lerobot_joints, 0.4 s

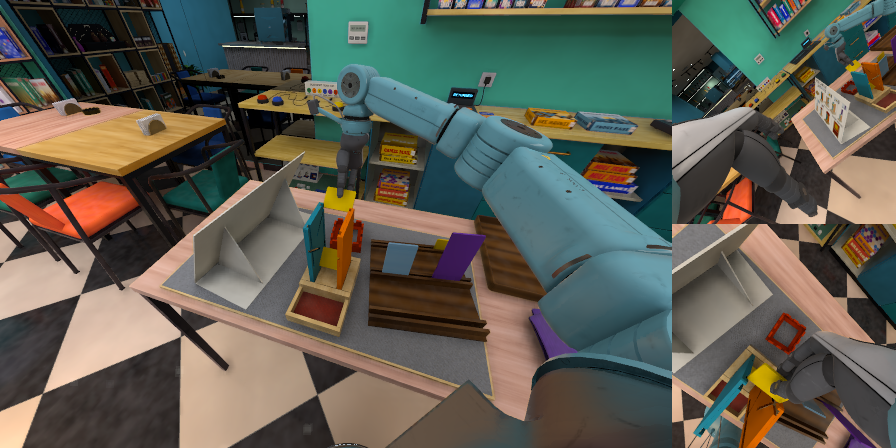R joints 101 39 -77 65 94 -107 74, 552 -260 1010, -51 52 -68, 46 -51 -73, 0, tips 15 38 125, 21 53 126, 4 54 126. L joints 136 36 -58 18 88 -112 -47, 540 412 1304, 4 -10 -99, -70 71 -10, 96, tips 15 12 123, 21 -106 124, 4 -106 125. Torso joints 253. Base. Head -28 42. Camera 164 -39 1314, 66 -35 -67, -47 -88 0
{"right_j1.pos": 100.9, "right_j2.pos": 39.0, "right_j3.pos": -76.9, "right_j4.pos": 64.6, "right_j5.pos": 94.1, "right_j6.pos": -106.8, "right_j7.pos": 74.4, "right_grip.pos": 0, "right_thumb_x.pos": 15.1, "right_thumb_y.pos": 37.8, "right_thumb_z.pos": 124.5, "right_index_x.pos": 20.9, "right_index_y.pos": 52.5, "right_index_z.pos": 125.8, "right_middle_x.pos": 4.2, "right_middle_y.pos": 53.7, "right_middle_z.pos": 125.6, "left_j1.pos": 135.8, "left_j2.pos": 35.6, "left_j3.pos": -58.0, "left_j4.pos": 17.7, "left_j5.pos": 88.4, "left_j6.pos": -111.6, "left_j7.pos": -47.0, "left_grip.pos": 100, "left_thumb_x.pos": 15.2, "left_thumb_y.pos": 12.0, "left_thumb_z.pos": 123.1, "left_index_x.pos": 21.2, "left_index_y.pos": -105.7, "left_index_z.pos": 124.2, "left_middle_x.pos": 4.1, "left_middle_y.pos": -106.2, "left_middle_z.pos": 125.3, "t1.pos": 252.7, "forward.pos": 0.0, "left.pos": 0.0, "turn_left.pos": 0.0, "pan.pos": -28.0, "tilt.pos": 42.0}

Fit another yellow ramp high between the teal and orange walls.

{"right_j1.pos": 99.9, "right_j2.pos": 39.8, "right_j3.pos": -76.7, "right_j4.pos": 67.6, "right_j5.pos": 94.4, "right_j6.pos": -106.0, "right_j7.pos": 76.4, "right_grip.pos": 0, "right_thumb_x.pos": 16.0, "right_thumb_y.pos": 48.0, "right_thumb_z.pos": 121.1, "right_index_x.pos": 20.3, "right_index_y.pos": 45.6, "right_index_z.pos": 122.8, "right_middle_x.pos": 4.4, "right_middle_y.pos": 50.1, "right_middle_z.pos": 124.0, "left_j1.pos": 135.8, "left_j2.pos": 35.7, "left_j3.pos": -58.0, "left_j4.pos": 17.8, "left_j5.pos": 88.4, "left_j6.pos": -111.6, "left_j7.pos": -47.0, "left_grip.pos": 100, "left_thumb_x.pos": 15.2, "left_thumb_y.pos": 12.0, "left_thumb_z.pos": 123.1, "left_index_x.pos": 21.2, "left_index_y.pos": -105.7, "left_index_z.pos": 124.2, "left_middle_x.pos": 4.1, "left_middle_y.pos": -106.2, "left_middle_z.pos": 125.3, "t1.pos": 252.7, "forward.pos": 0.0, "left.pos": 0.0, "turn_left.pos": 0.0, "pan.pos": -28.0, "tilt.pos": 42.0}
